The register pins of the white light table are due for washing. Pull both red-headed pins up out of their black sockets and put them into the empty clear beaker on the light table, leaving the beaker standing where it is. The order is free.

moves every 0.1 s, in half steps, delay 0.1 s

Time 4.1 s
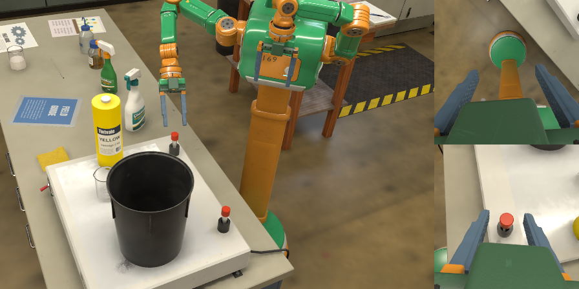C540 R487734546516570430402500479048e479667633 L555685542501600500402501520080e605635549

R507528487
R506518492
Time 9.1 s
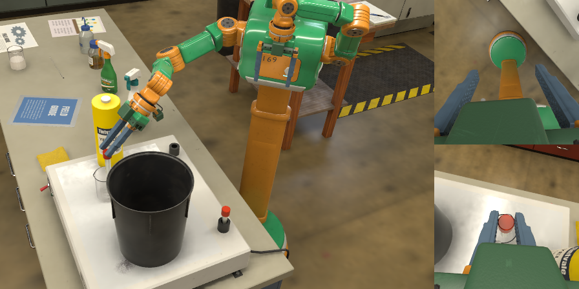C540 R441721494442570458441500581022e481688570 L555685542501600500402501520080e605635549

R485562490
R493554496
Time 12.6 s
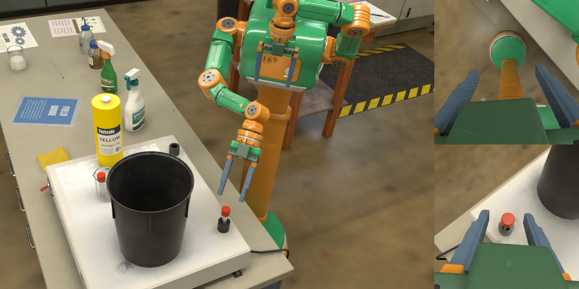C540 R528731470475571434406500535048e513695552 L555685542501600500402501520080e604635549

hold
R500500503
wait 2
R496510499
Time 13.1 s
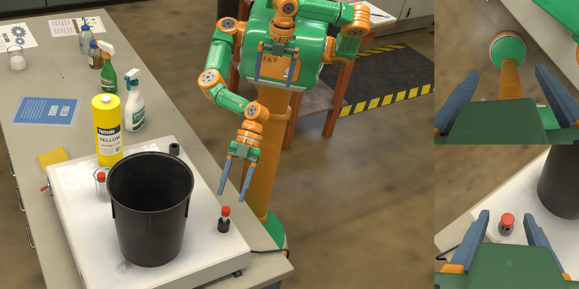C540 R528731470475571433406500535048e513695552 L555685542500600500402500520080e604635549

R494522494
R493530490
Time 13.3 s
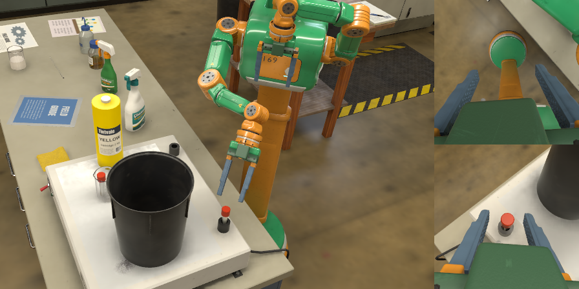C540 R527732470475571434406500535048e513696552 L555685542501600500402500520080e604635549

R493532490
R495526491
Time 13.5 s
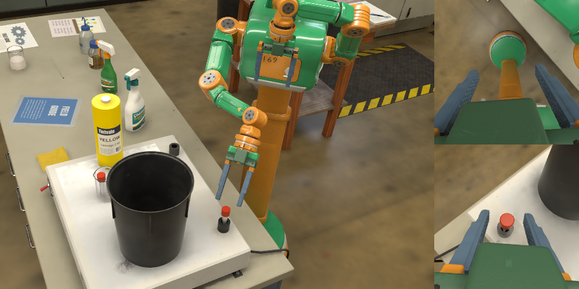C540 R527734469476571434406500535048e514697552 L555685542501600500402500520080e604635549

R496518496
hold
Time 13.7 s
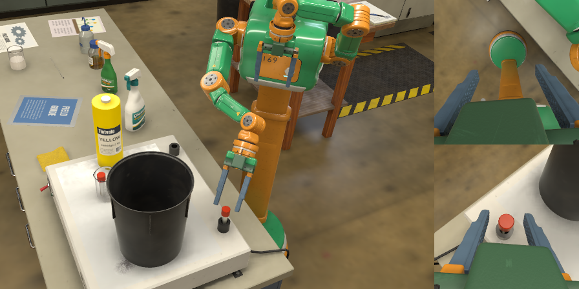C540 R526738467475571434406500535048e516697552 L555685542501600500402501520080e604635549

R500502503
hold
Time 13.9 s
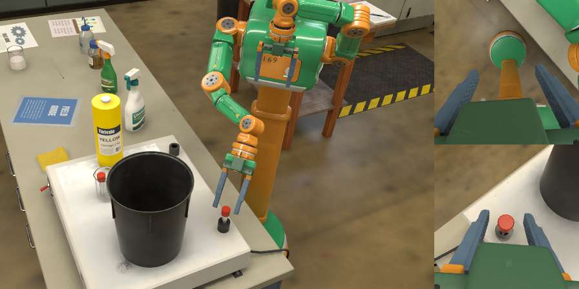C540 R526740467475571434406500535048e516697552 L555685542501600500402501520080e604635549

R501498504501500501460
R501498504501500501460
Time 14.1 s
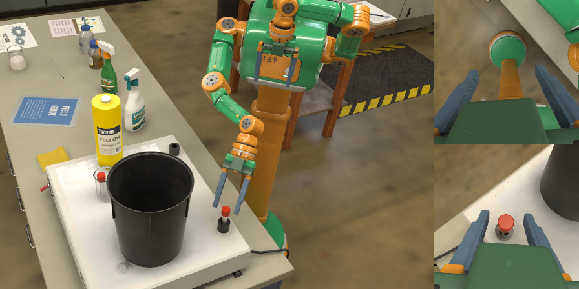C540 R526740467475571434406500535048e516698552 L555685542501600500402500520080e604635549

R500498503500500500460
R500500503
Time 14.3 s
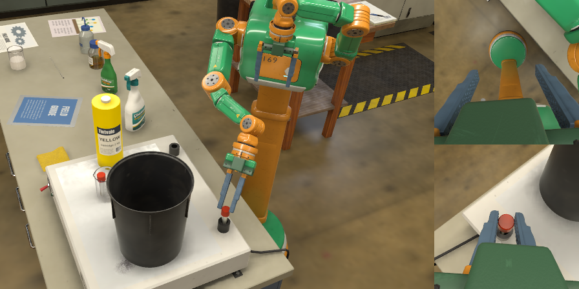C540 R526740467475571434406500535022e516697552 L555685542501600500402500520080e604635549

hold
hold
R500480503
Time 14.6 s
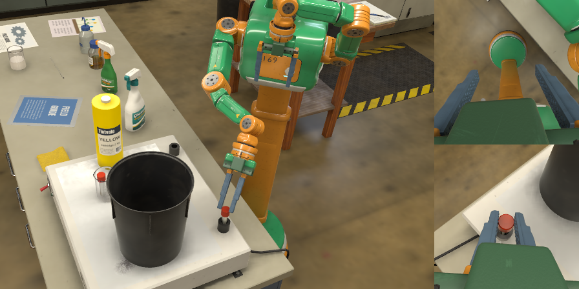C540 R526740467475571434406500535021e516697552 L555685542501600500402500520080e604635549

R500460503e492478494
R501444501e490468493
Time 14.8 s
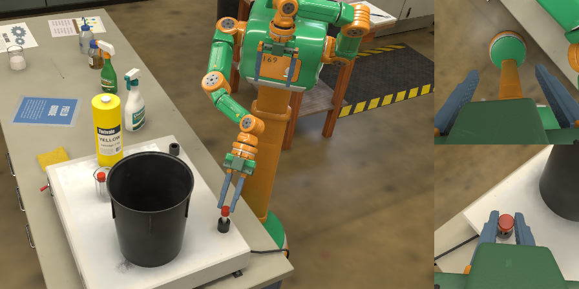C540 R526739467475571434406500535021e516697552 L555685542501600500402500520080e604635549

R499434504
R488422514500502500500
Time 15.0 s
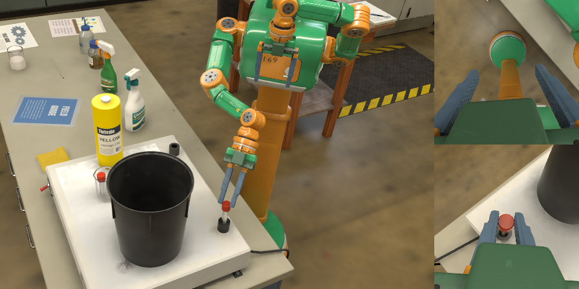C540 R526733467475571434406500535021e514694551 L555685542501600500402500520080e604635549

R473416526499506501500
R451430544499514501500
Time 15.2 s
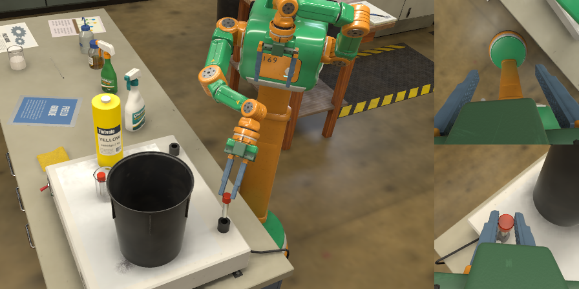C540 R525724468475571434406500535021e512690550 L555685542500600500402500520080e605635549

R434452558500518500500
R421476568500522500500
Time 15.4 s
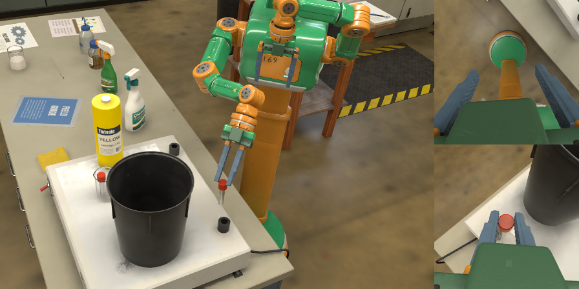C540 R520716472473570435408500539021e507688551 L556685542500600500402500520080e605635549

R417494572500524500500
R411502566501524501500
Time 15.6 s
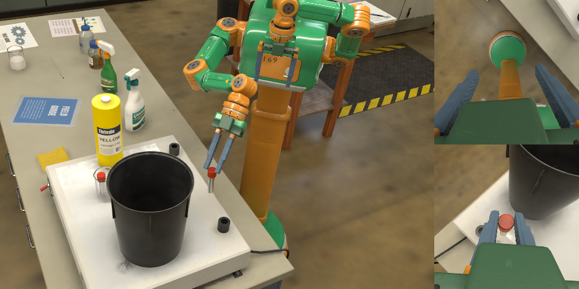C540 R514713477470570436410501543021e500689554 L555685542500600500402500520080e605635549

R408504558503524500500
R403504546503524500500e453500537
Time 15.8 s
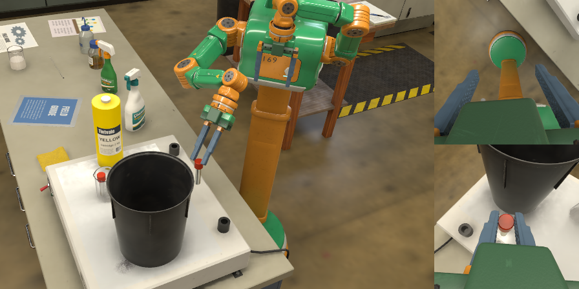C540 R505713484465570438414501550021e494691558 L555685542500600500402500520080e605635549

R397504538501524501500e457494536
R395504523501524501500e465492530
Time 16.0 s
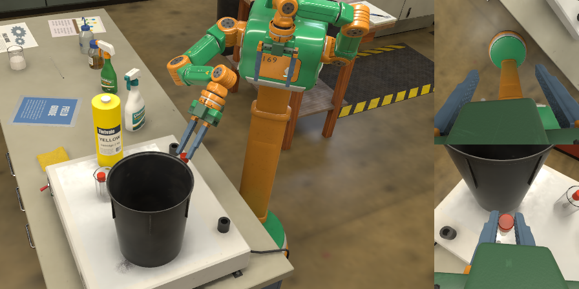C540 R492714491459571443419501559021e488691563 L555685542500600500402500520080e605635549

R394502513500524503500
R392502504500524503500
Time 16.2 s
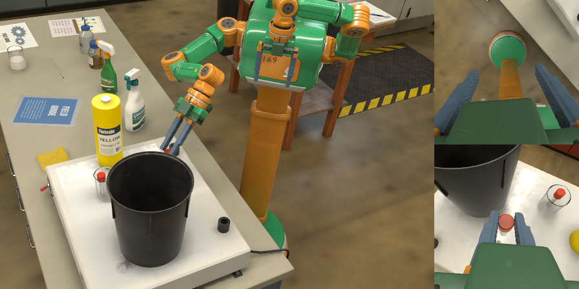C540 R481714493454571447424500565021e484690566 L555685542500600500402500520080e605636549

R395502498499524501500
R404500495499520501500
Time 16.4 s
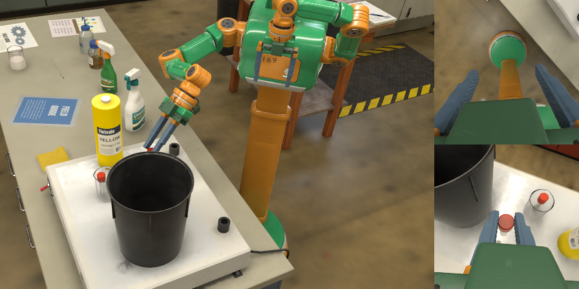C540 R469714494450571451430500572021e482689568 L555685542501600500402500520080e604636549

R418500496500516503500
R439500497500512503500
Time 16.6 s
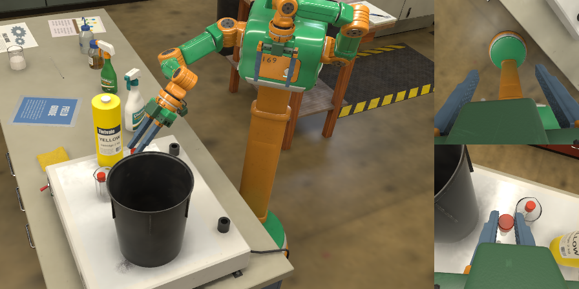C540 R459715493447572455436500577021e482688568 L555685542501600500402500520080e605636549

R463498499497510503500
R482498501
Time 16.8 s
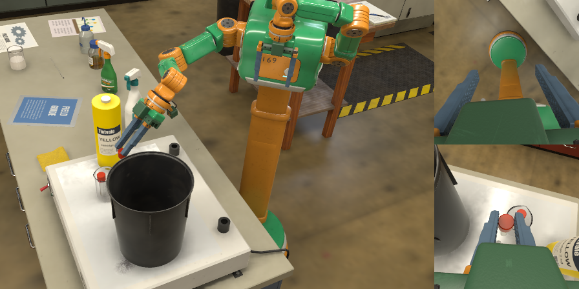C540 R452715492445572458439500579021e483687567 L555685542501600500402501520080e605636549

hold
hold
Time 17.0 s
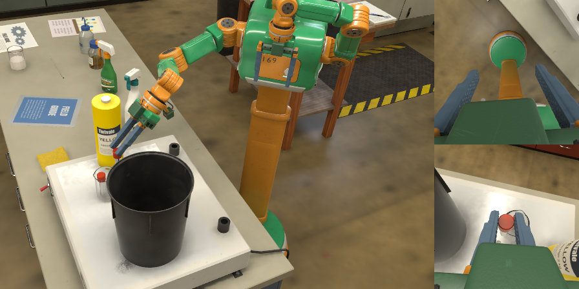C540 R449715492443571458441501581021e483687566 L555685542501600500402501520080e605636549

hold
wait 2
R506498503
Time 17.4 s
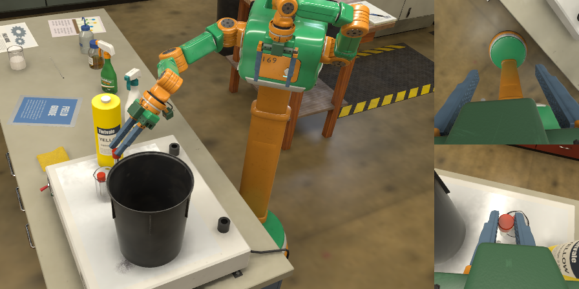C540 R449715492443571458441501581021e483687566 L555685542501600500402501520080e605636549

hold
hold
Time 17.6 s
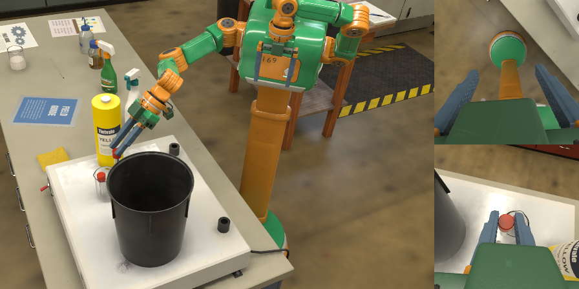C540 R449715492443571458441500581021e483687566 L555685542501600500402501520080e605636549

hold
R486504508501500501500
R470516512
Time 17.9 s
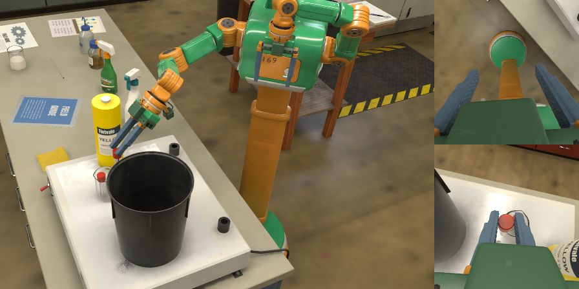C540 R449715492443571458441500581021e483687566 L555685542501600500402501520080e605636549

R473538512
R484556510
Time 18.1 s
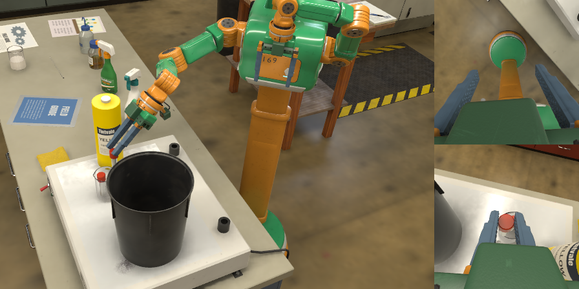C540 R446717493443571459441500581021e482687567 L555685542501600500402500520080e605636549

R494564506
R501562504
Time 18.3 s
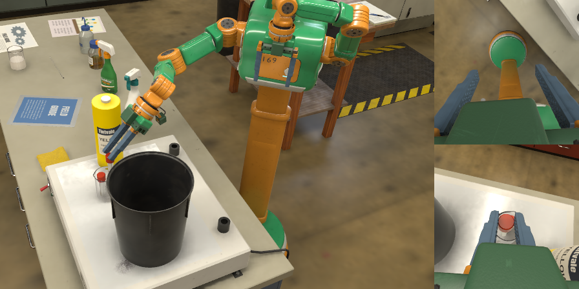C540 R444723493442571459441500581021e482690569 L555685542501600500402501520080e605636549

R504552504
R504538504
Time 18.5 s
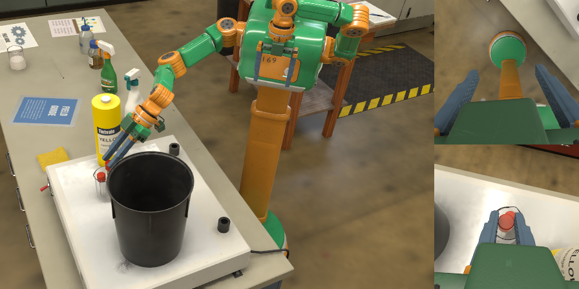C540 R443730494442570459442500581021e482693569 L555685542501600500402501520080e605636549

R503524503
R503516503501500499510
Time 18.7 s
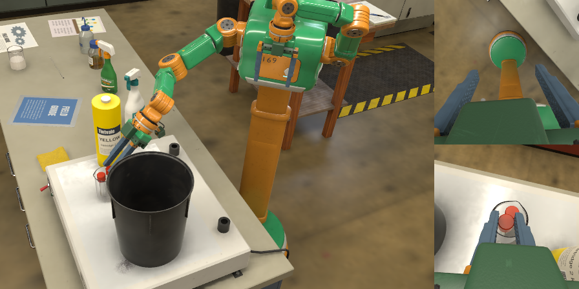C540 R443734494442570459441500581021e483695570 L555685542501600500402501520080e605636549

hold
hold
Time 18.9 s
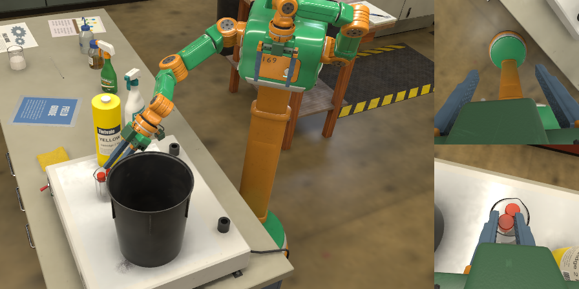C540 R443736494443571459442499581025e483696569 L555685542501600500402501520080e605636549

hold
hold
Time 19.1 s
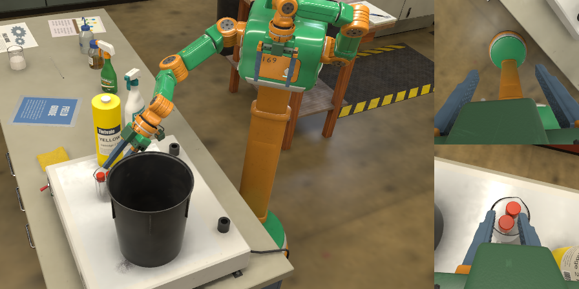C540 R443737494443571459442499581031e484696569 L555685542501600500402501520080e605636549

hold
hold
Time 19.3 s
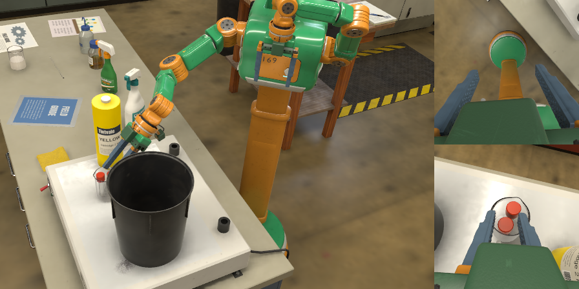C540 R443737494443571459441499581031e484696569 L555685542501600500402501520080e605636549

R504482501499500501540
R506464503499500501540
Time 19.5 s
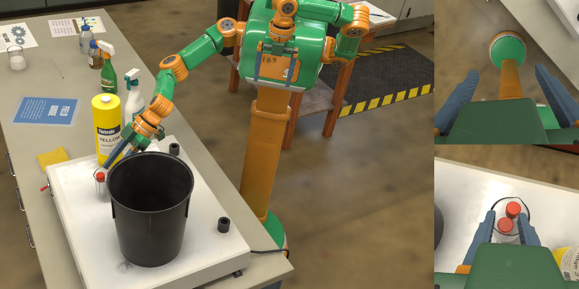C540 R443736494443571459442499581031e484696569 L555685542501600500402501520080e605636549

R514446512500500500540e487476504
R527436519500500500525
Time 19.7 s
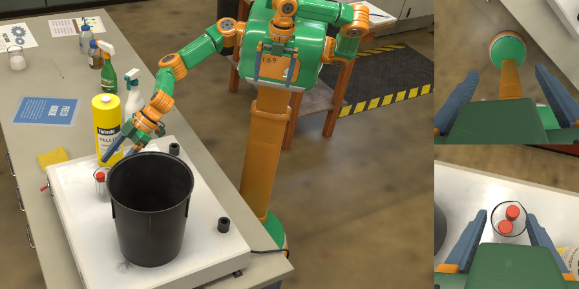C540 R444732494443571459441500581065e483695570 L555685542501600500402501520080e605636549

R539430529
R547430535
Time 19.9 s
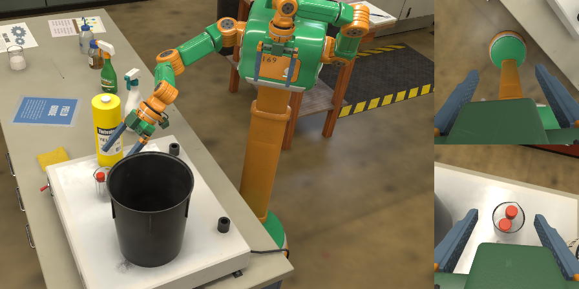C540 R447724496442571459441500581080e481692571 L555685542501600500402501520080e605636549

R547438535
R542450529
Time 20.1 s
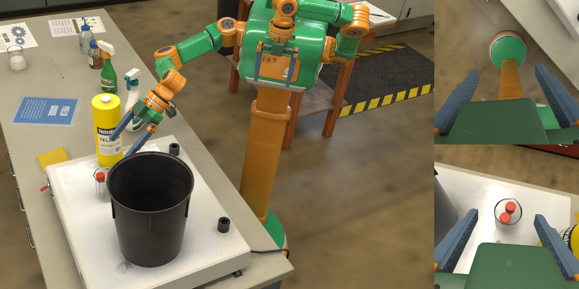C540 R452717500442570458441500581080e479690573 L555685542501600500402501520080e605636549

R532466522
R521478516501502499500
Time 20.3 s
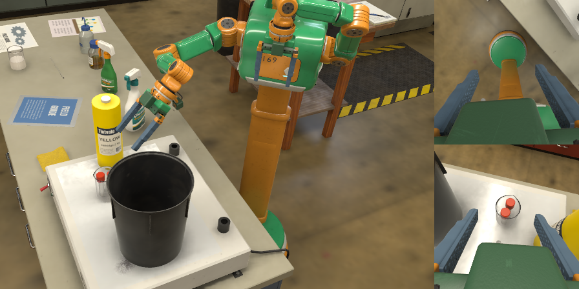C540 R455713502442570458441500581080e478689574 L555685542501600500402501520080e605636549

R511488509
hold
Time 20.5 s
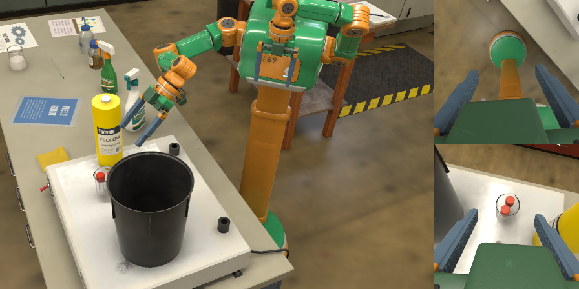C540 R457711504442571459441500581080e478688574 L555685542501600500402501520080e604636549

hold
hold
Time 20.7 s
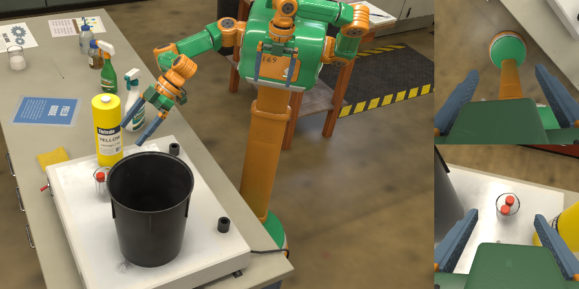C540 R458710504443571459442500581080e478688574 L555685542501600500402501520080e604636549

hold
hold
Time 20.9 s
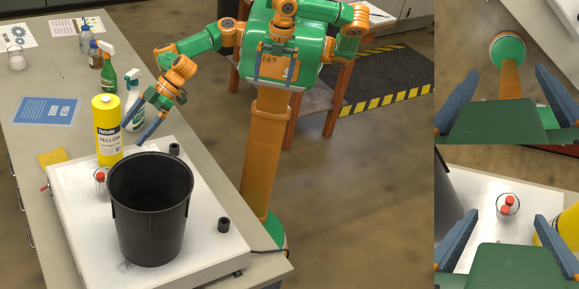C540 R458710504443571459442500581080e478688573 L555685542501600500402501520080e605636549

hold
hold
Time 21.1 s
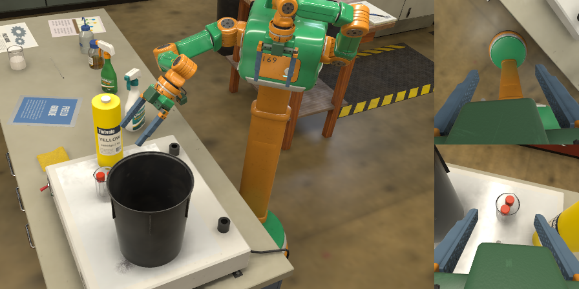C540 R458710504443571459442500581080e478688573 L555685542501600500402501520080e605636549

hold
hold
